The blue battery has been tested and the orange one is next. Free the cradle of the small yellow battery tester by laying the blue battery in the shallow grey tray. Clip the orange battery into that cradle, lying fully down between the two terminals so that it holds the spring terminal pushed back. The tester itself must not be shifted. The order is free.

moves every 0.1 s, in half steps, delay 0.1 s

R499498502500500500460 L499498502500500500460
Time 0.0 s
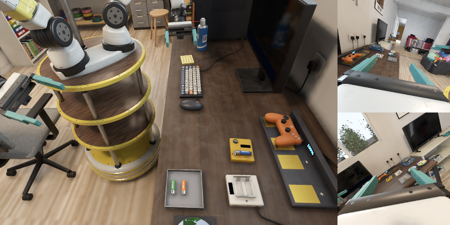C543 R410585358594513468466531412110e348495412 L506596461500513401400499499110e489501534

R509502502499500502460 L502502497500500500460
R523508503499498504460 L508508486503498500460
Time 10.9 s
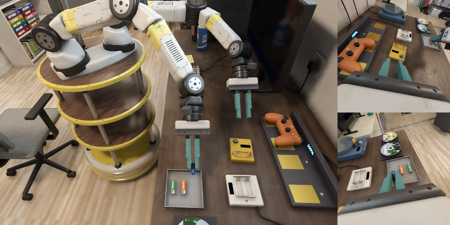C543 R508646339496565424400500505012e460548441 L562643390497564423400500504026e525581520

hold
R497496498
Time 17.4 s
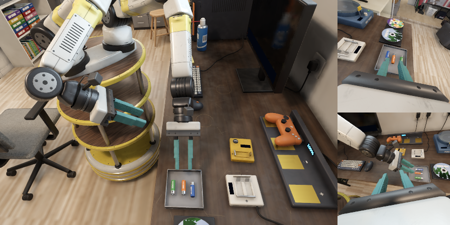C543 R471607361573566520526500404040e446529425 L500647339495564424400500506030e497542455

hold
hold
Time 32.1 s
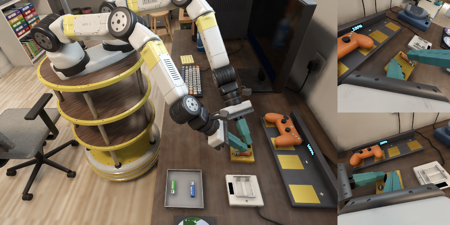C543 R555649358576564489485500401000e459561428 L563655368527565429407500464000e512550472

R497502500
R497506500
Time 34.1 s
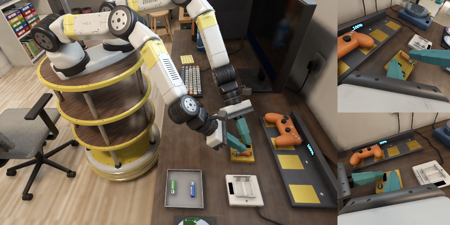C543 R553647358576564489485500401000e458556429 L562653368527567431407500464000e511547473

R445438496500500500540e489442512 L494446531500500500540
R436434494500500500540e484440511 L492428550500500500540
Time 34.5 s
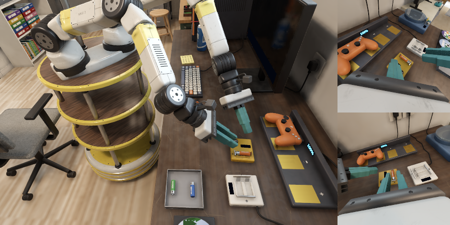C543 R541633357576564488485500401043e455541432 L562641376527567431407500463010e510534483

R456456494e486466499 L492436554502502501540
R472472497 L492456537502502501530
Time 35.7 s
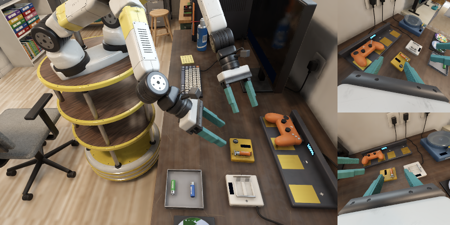C543 R533625356576564488485500401070e452534433 L561629387527567431407500464070e510527495

hold
hold
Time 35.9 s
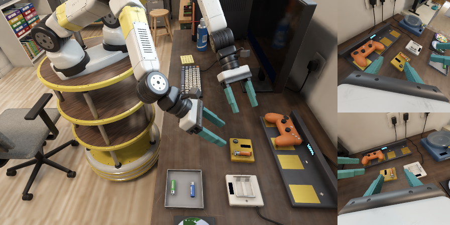C543 R533625356576564488485500401070e452534433 L561629387527567431407500464070e510527495

done
